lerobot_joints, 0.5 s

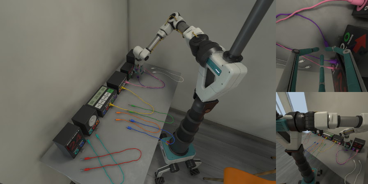R joints 59 95 -102 112 64 -62 86, 264 -635 69, -14 -21 -97, 55 -83 10, 24, tips 0 -19 200, 16 9 199, -16 9 199. Torso joints 479. Base. Camera 576 498 1029, -18 -66 -73, -98 22 4
{"j1.pos": 58.6, "j2.pos": 94.7, "j3.pos": -101.7, "j4.pos": 112.3, "j5.pos": 63.9, "j6.pos": -62.4, "j7.pos": 85.8, "grip.pos": 14, "thumb_x.pos": 0.0, "thumb_y.pos": -18.6, "thumb_z.pos": 199.8, "index_x.pos": 16.1, "index_y.pos": 9.3, "index_z.pos": 199.2, "middle_x.pos": -16.1, "middle_y.pos": 9.1, "middle_z.pos": 199.4, "t1.pos": 479.0, "forward.pos": 0.0, "left.pos": 0.0, "turn_left.pos": 0.0}

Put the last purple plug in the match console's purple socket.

{"j1.pos": 57.3, "j2.pos": 95.2, "j3.pos": -101.8, "j4.pos": 112.1, "j5.pos": 63.4, "j6.pos": -57.9, "j7.pos": 72.5, "grip.pos": 14, "thumb_x.pos": 0.0, "thumb_y.pos": -18.2, "thumb_z.pos": 199.0, "index_x.pos": 15.9, "index_y.pos": 9.1, "index_z.pos": 199.1, "middle_x.pos": -16.1, "middle_y.pos": 9.2, "middle_z.pos": 199.3, "t1.pos": 479.0, "forward.pos": 0.0, "left.pos": 0.0, "turn_left.pos": 0.0}
